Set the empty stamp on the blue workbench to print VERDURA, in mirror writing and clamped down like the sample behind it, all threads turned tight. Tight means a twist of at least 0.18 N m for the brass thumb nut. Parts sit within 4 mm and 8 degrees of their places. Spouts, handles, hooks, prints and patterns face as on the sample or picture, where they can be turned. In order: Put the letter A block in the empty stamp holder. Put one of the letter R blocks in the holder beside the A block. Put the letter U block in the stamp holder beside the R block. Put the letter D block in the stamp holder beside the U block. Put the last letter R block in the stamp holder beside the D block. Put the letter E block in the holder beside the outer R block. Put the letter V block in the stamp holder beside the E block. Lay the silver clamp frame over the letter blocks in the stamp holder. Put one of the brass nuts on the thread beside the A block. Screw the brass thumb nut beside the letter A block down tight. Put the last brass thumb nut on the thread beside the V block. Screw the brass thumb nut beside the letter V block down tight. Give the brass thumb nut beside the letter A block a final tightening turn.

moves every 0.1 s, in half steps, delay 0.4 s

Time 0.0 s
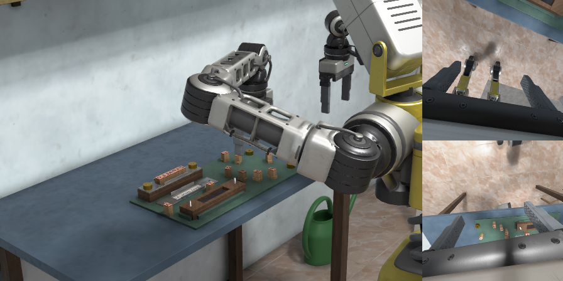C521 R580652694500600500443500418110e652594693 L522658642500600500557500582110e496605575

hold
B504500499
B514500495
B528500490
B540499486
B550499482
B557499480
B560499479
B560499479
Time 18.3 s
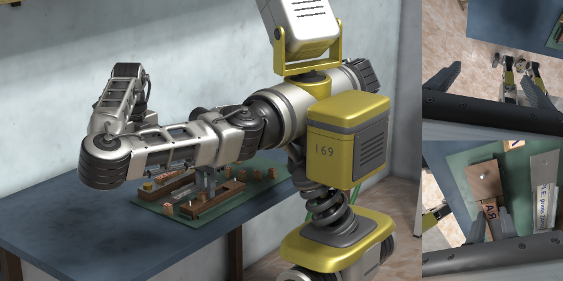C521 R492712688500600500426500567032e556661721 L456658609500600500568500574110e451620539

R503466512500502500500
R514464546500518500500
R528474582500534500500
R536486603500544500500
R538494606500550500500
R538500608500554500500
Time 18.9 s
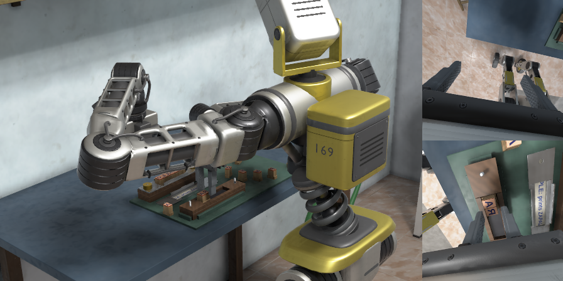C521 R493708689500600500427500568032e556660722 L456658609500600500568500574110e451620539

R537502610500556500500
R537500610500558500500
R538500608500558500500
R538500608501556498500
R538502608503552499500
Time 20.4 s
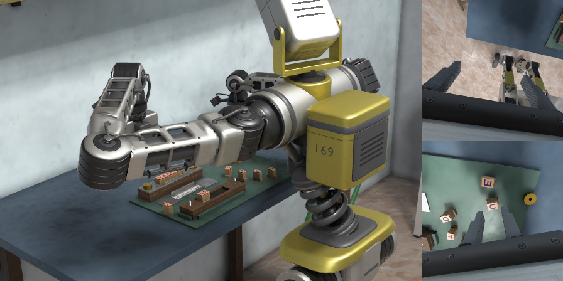C521 R518709763500600500537500593032e584652733 L456658609500600500568500574110e451620539

R500508500
R500516500
R499526502
R499534502
R500530500
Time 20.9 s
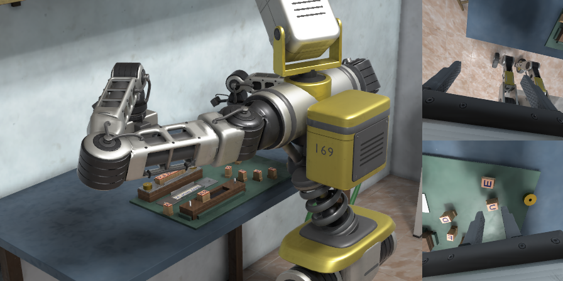C521 R518709763500600500537500593032e584652733 L456658609500600500568500574110e451620539

R500520500
R500510500
hold
hold
hold
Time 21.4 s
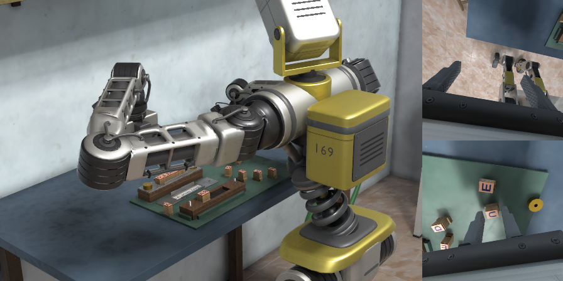C521 R518716763500600500537500593032e583654732 L456658609500600500568500574110e451620539

R500498500500502500468
hold
hold
hold
hold
hold
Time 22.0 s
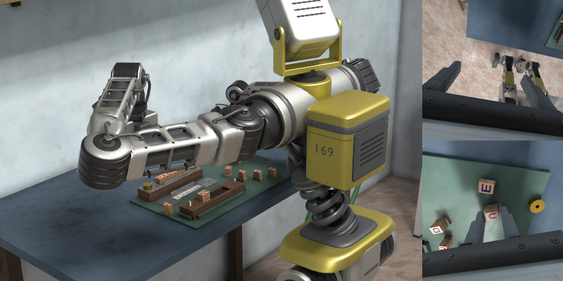C521 R518717763500600500538500593020e583655732 L456658609500600500568500574110e451620539

R500490500
R500472500
R495448487500492500500
R488426464500480500500
R481430438501466498500
R472460409499456497500
R467486392498448499500e485514495
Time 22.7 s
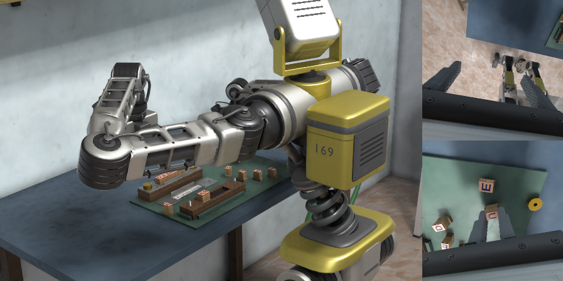C521 R518714763500600500538500592020e583654733 L456658609500600500568500574110e451620539

R465496386498444499500
R464500388500442500500
R464500388500442500500
R464500388498442499500
R464500388498444499500
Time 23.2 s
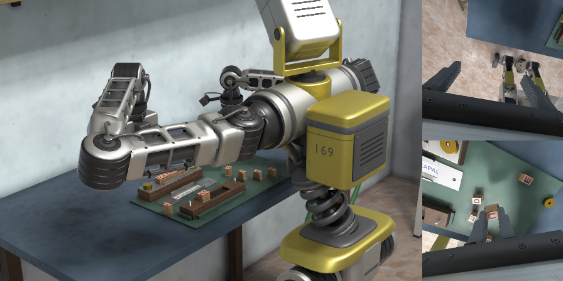C521 R512701743500600501505499600020e583651734 L456658609500600500568500574110e451620539

R466502389498448499500
R467504392499452502500
R472508409499460502500
R480516440500472500500
R488516468498486499500
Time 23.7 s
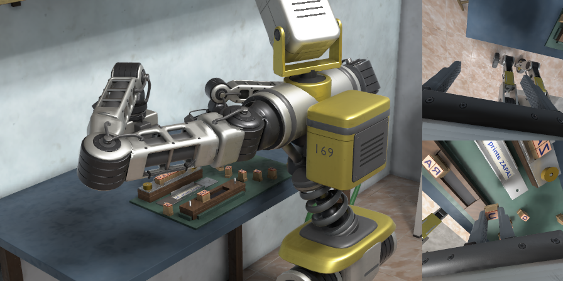C521 R503701715500600501456500590020e571655730 L456658609500600500568500574110e451620539

R497508488
R501502498500498500500
hold
hold
R499510502
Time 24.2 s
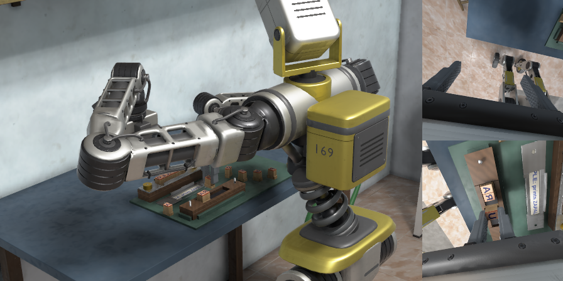C521 R495703692500600501427500568020e558658725 L456658609500600500568500574110e451620539

R499520502
R500526500
R500528500
R498524499
R499518497
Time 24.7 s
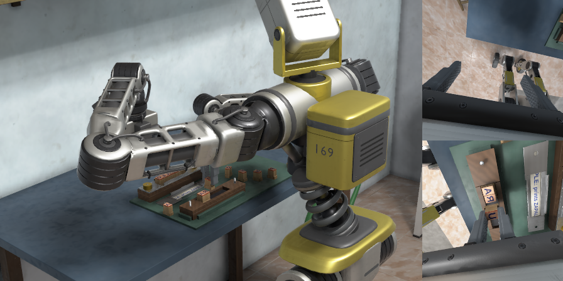C521 R495704692500600500426500567020e558658725 L456658609500600500568500574110e451620539

R495514496
R495510496
R497504496
hold
hold
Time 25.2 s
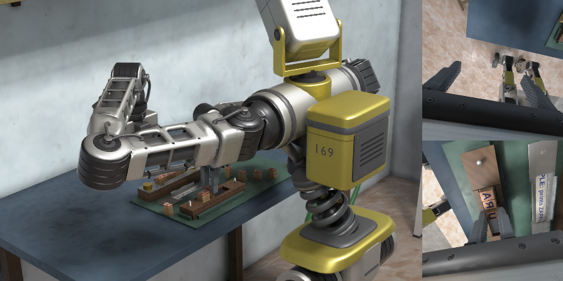C521 R495711691500600500426500567020e559660724 L456658609500600500568500574110e451620539

R499502497499500502512
hold
hold
hold
hold
hold
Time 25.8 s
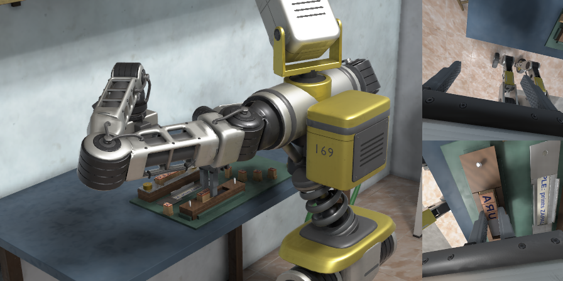C521 R495712691500600501426500567020e559661723 L456658609500600500568500574110e451620539

R501490503
R500474504
R508466526500514500500
R519468559500540500500
R527476588500562500500
R532490601500574500500
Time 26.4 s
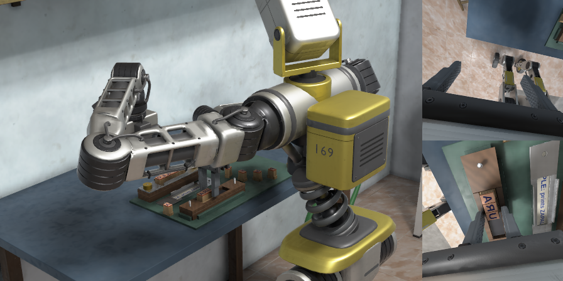C521 R495711691500600500426500567032e559661723 L456658609500600500568500574110e451620539

R535498605498580499500
R535500605500584500500
R531504603500580500500
R531508599500572500500
R526514581501556498500
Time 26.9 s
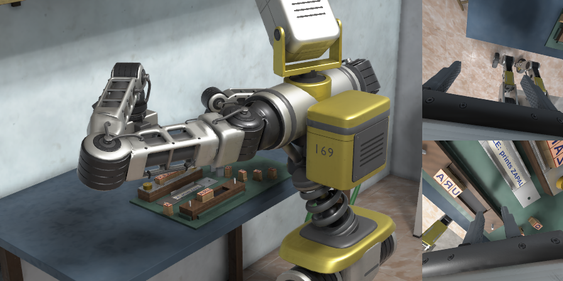C521 R501705711500600500467500594032e569657729 L456658609500600500568500574110e451620539

R516520551503534499500
R506518525502516501500
R503510508500506500500
hold
hold
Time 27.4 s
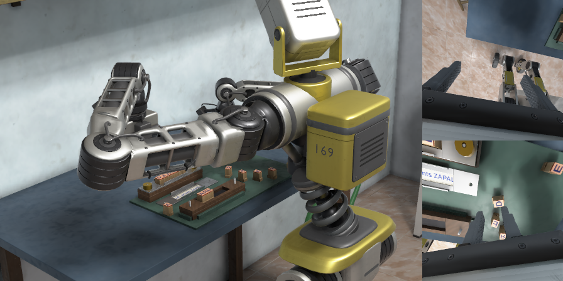C521 R509707736500600500531500595032e580656732 L456658609500600500568500574110e451620539

hold
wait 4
R499508497
R499516497
R500526500
R502532501
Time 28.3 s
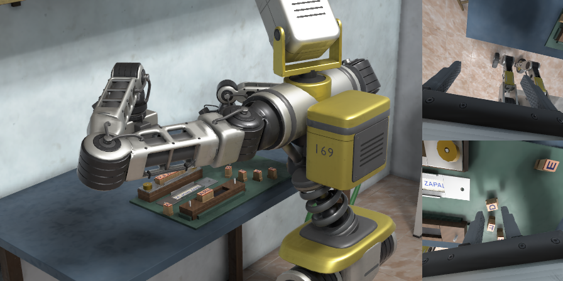C521 R509709738500600500535500594032e581656731 L456658609500600500568500574110e451620539

R500530500
R500520500
R500510500
hold
hold
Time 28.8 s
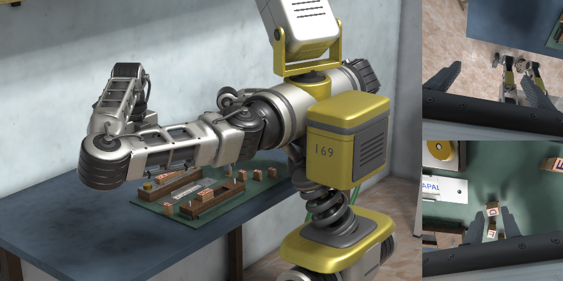C521 R509715738500600500535500594032e581658731 L456658609500600500568500574110e451620539

R500500500500502500468
hold
hold
hold
hold
hold
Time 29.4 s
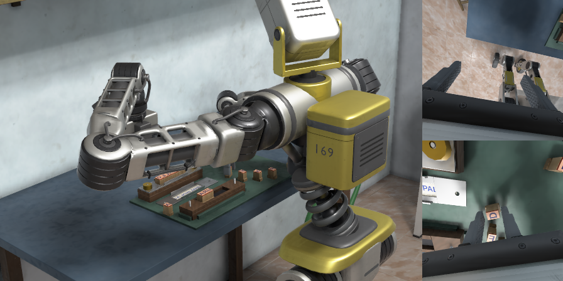C521 R509717738500600500536500593029e581659730 L456658609500600500568500574110e451620539

R500496500
R500482500e503500499
R499462497500496500500
R494438480500480500500
R489424457500460500500
R480442429500440500500
R474470404500424500500
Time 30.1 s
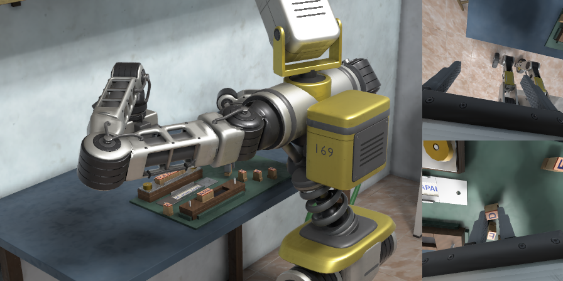C521 R509714738500600500536500593020e581659730 L456658609500600500568500574110e451620539

R471488392500416500500
R471496392498414499500
R472504394498418499500
R473508401500428500500
R481512427500448500500
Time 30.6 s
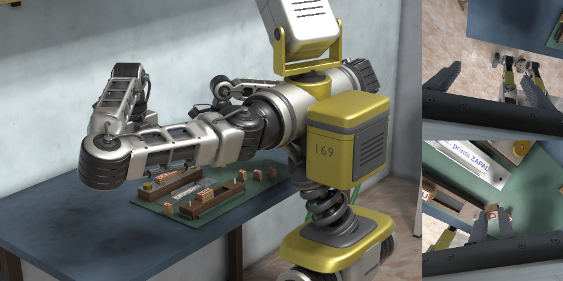C521 R505700720500600501484499599020e576655731 L456658609500600500568500574110e451620539

R489516457500470500500
R495512482500486500500
hold
hold
R500500500
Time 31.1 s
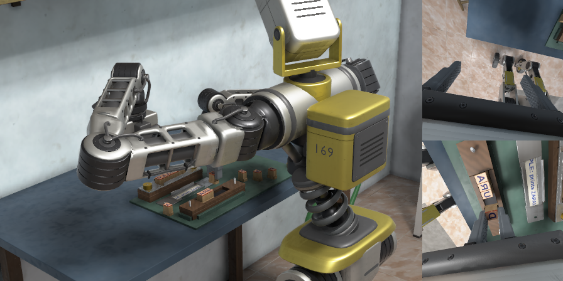C521 R498702695500600501428500570020e563657727 L456658609500600500568500574110e451620539

R500502500
R499510502
R501518503
R501526503
R499528502
R500524500
R501518498
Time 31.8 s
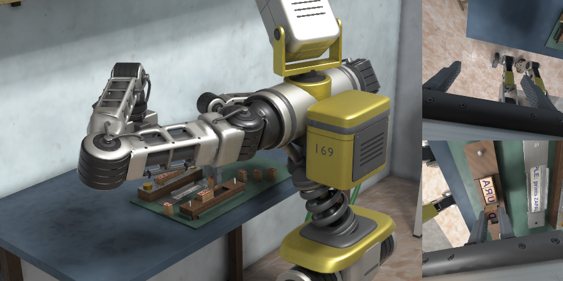C521 R498704694500600501426500567020e561658726 L456658609500600500568500574110e451620539

R499514497
R497512496
hold
R498502499
hold
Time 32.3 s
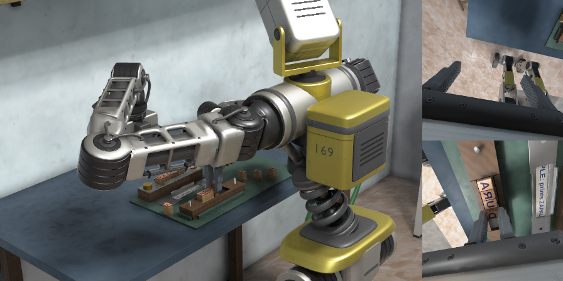C521 R498711694500600501426500567020e562660725 L456658609500600500568500574110e451620539

hold
R500500500500502500512
hold
hold
hold
hold
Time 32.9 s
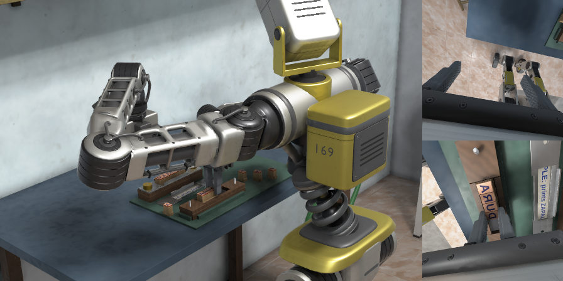C521 R497712694500600501426500567020e562661725 L456658609500600500568500574110e451620539

hold
R500492500
R501476503
R516466518500498500500
R541468545500496500500
R562478566498494499500
R571490575498492499500
R572498578500490500500
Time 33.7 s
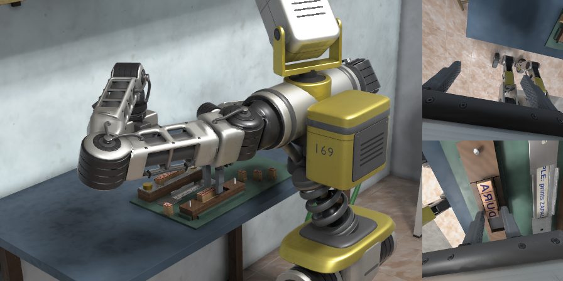C521 R497710694500600501426500568032e562660725 L456658609500600500568500574110e451620539

R571500580500490500500
R571504580500492500500
R569508574500492500500
R554514559500494500500
R533520538500496500500
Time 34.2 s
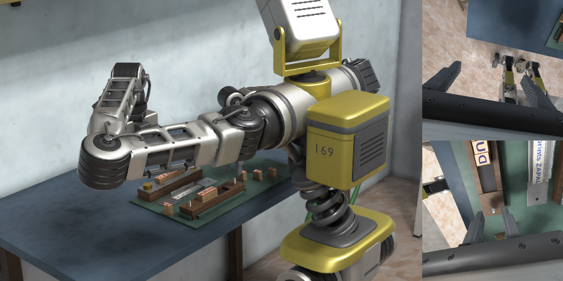C521 R513705711500600500422500563032e582654733 L456658609500600500568500574110e451620539

R517518519
R506510507
hold
hold
hold
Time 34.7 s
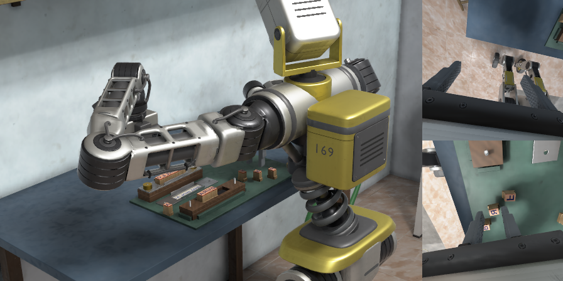C521 R529708728499600500418499557032e601648733 L456658609500600500568500574110e451620539

R500508500
R500516500
R500526500
R500532500
R500530500
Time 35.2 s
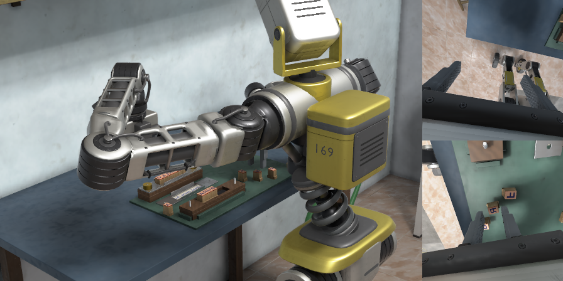C521 R529709729499600500418499557032e602648733 L456658609500600500568500574110e451620539

R500520500
hold
R500502500
hold
hold
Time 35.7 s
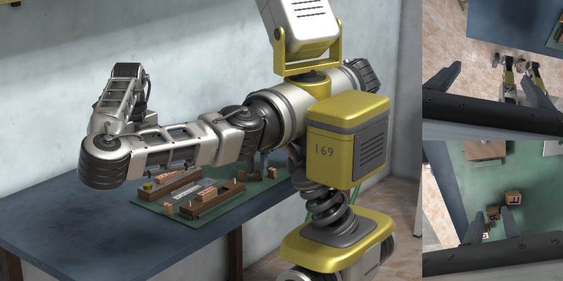C521 R530716729500600500418500557032e601651732 L456658609500600500568500574110e451620539

hold
R500500500
R500500500500502500468
hold
hold
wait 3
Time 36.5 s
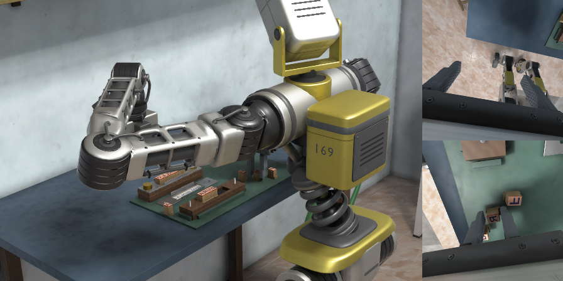C521 R530717729499600500419499558020e601651732 L456658609500600500568500574110e451620539

R500492500
R500474500
R495456496500514500500
R491444491500538500500
R484446482500562500500
R476456476500582500500
R472470469498594499500
R471482469500596500500
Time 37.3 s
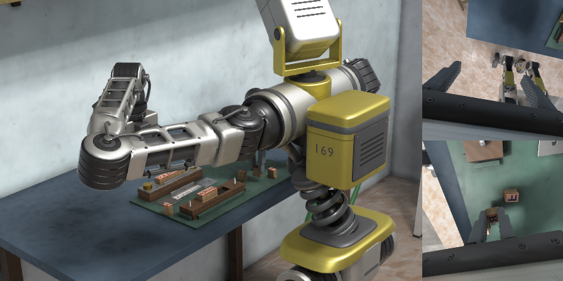C521 R529712729499600500421499561020e601649733 L456658609500600500568500574110e451620539

R471490467500596500500
R471496467500596500500
R471498467500598500500
R471500469500598500500
R471500469500596500500
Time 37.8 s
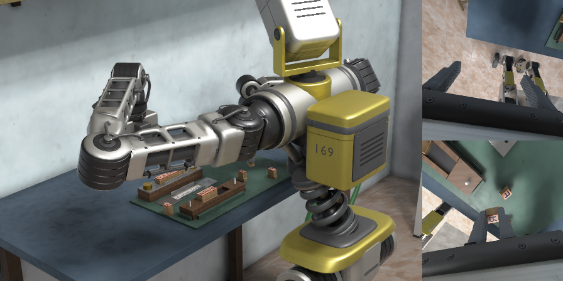C521 R523701722500600500485500599020e594651733 L456658609500600500568500574110e451620539

R470500466500596500500e460510495
R470500466500596500500e460504495
R470500466500596500500e462500496
R470502466500598500500e460496495
R470502466500598500500e460496495
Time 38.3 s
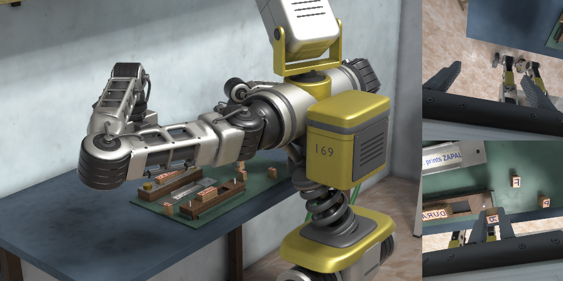C521 R515700713500600500569500572020e584658731 L456658609500600500568500574110e451620539

R468502465502594501500e459508488
R467506462500590500500e459522479
R472510469499578502500
R483514481500556500500
R492512489500532500500
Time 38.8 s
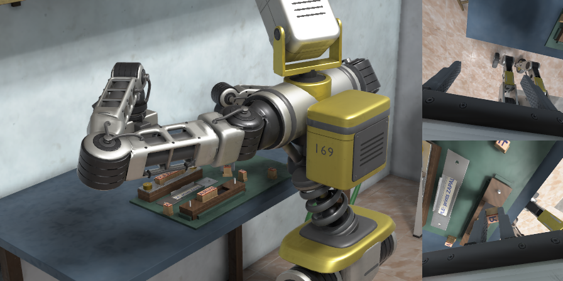C521 R507701705500600500600500498020e572657730 L456658609500600500568500574110e451620539

R497506496500514500500
hold
hold
hold
hold
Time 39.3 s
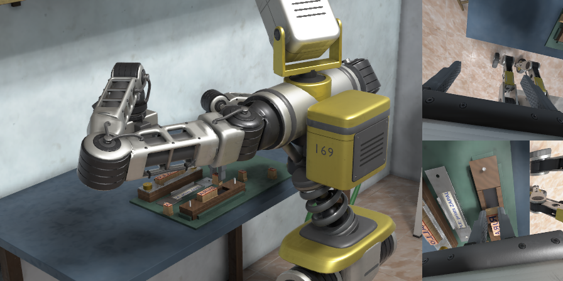C521 R500703697500600499575499434020e565663725 L456658609500600500568500574110e451620539

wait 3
R500508500
R501518503
R501526503
R500528500
R501524498500502500500
R499518497
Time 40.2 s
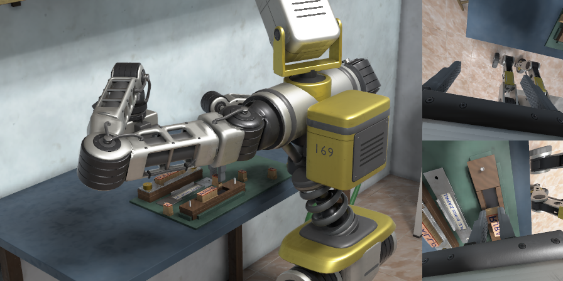C521 R500705697500600500574500433020e565663725 L456658609500600500568500574110e451620539

R498514499
R497512496
hold
hold
R500500500
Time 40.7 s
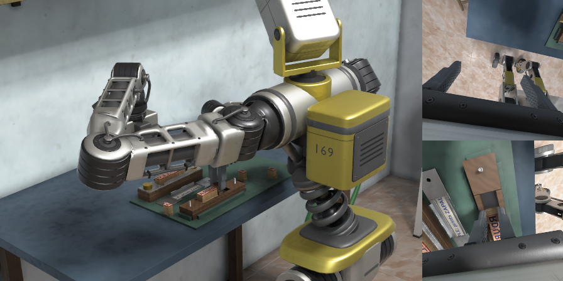C521 R500711697500600500574500432020e567665724 L456658609500600500568500574110e451620539

hold
R500500500500500500512
hold
hold
hold
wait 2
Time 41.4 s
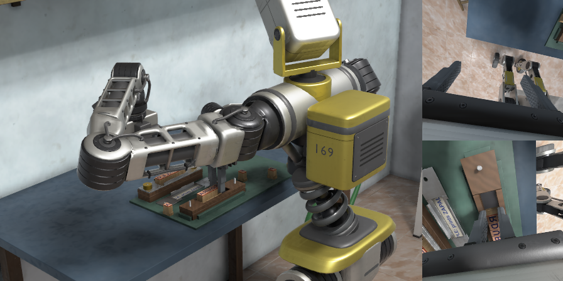C521 R500712696500600500574500432031e566666723 L456658609500600500568500574110e451620539

R500498500
R501486503
R502470510500496500500
R503466541500478500500
R507472574500458500500
R510484595500444500500
R511494604500436500500
R510498606500430500500
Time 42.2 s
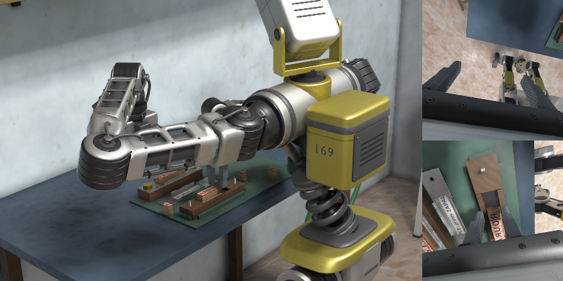C521 R500708698500600500576500435032e566664724 L456658609500600500568500574110e451620539

R512500607500424500500
R513500605500424500500
R513500605500424500500
R510500606500424500500
R511500604500428500500
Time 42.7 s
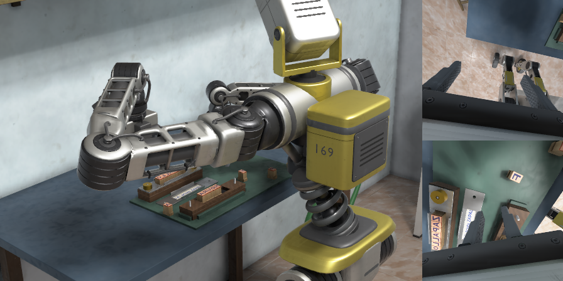C521 R503705725500600499599500487032e574655731 L456658609500600500568500574110e451620539

R511504600502434501500
R508510592502442501500
R505518564502460501500
R504522535502478501500
R502516514501490498500
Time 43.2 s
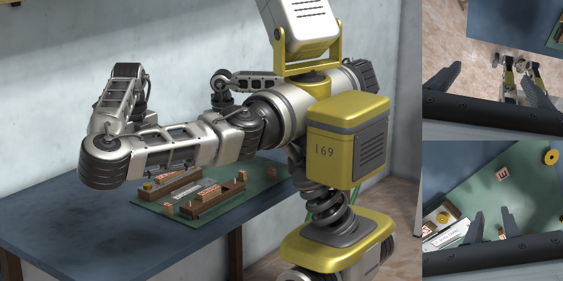C521 R506705755500600499585500553032e575648734 L456658609500600500568500574110e451620539

hold
hold
hold
hold
R498508499
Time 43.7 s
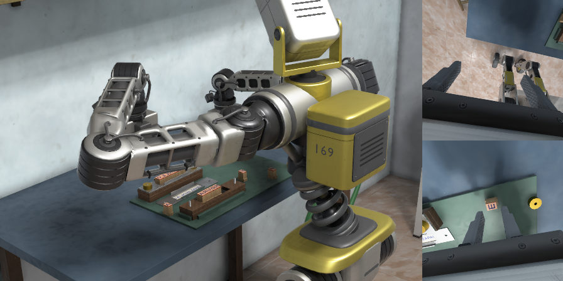C521 R508709767501600500568500573032e571647733 L456658609500600500568500574110e451620539

R498518499
R500528500500502500500
R499534502
R499528502
R500520500
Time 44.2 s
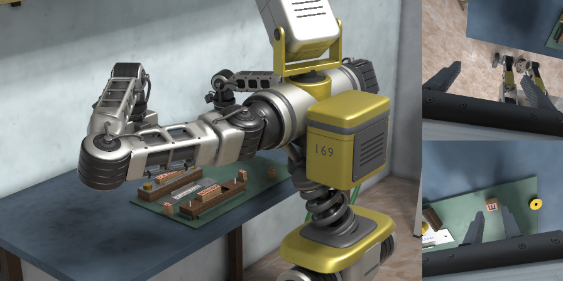C521 R507710767501600500568500573032e570647733 L456658609500600500568500574110e451620539

R500510500
hold
hold
R498500499500500500468
hold
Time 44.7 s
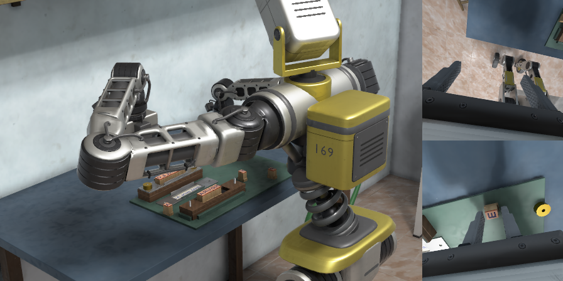C521 R507717767501600500569500572032e569650732 L456658609500600500568500574110e451620539

R500500500
hold
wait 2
R500496500
R500482500
R499464497500498500500
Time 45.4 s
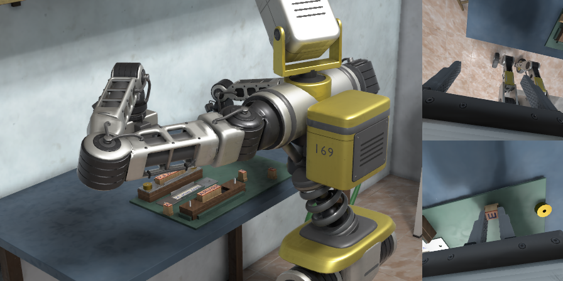C521 R507717767501600500569500572020e568650732 L456658609500600500568500574110e451620539

R500440482500486500500
R499426460500468500500
R496440429499450502500
R494468404498438499500
R495488394498428499500
R494498391498424499500
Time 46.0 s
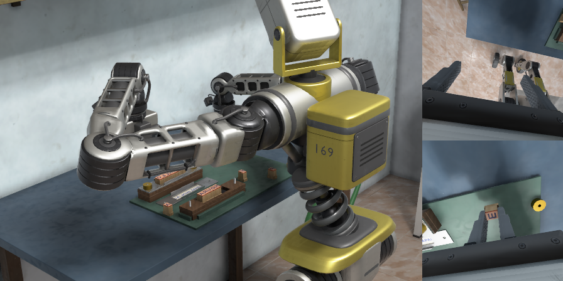C521 R507709766501600500566499575020e571647733 L456658609500600500568500574110e451620539

R495502389498422499500
R493502388498422499500
R493502388498422499500
R494502391498426499500
R494504395500432500500
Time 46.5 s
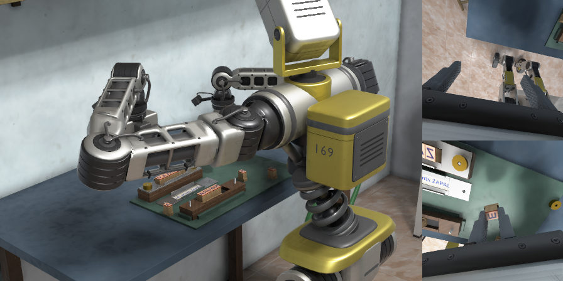C521 R506700741500600501511499599020e578646735 L456658609500600500568500574110e451620539

R492506404500440500500
R496512429498458499500
R498516457498474499500
R500512482500488500500
hold
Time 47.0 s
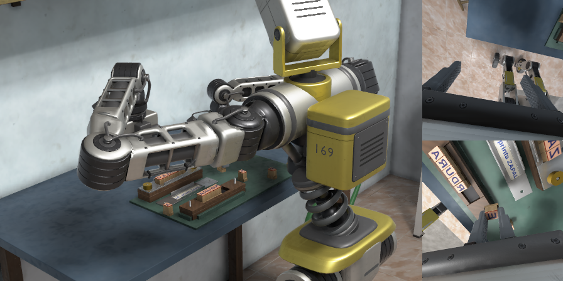C521 R504701711500600501443499582020e572648733 L456658609500600500568500574110e451620539

R500500500
hold
R500502500
R499510502
R499518502
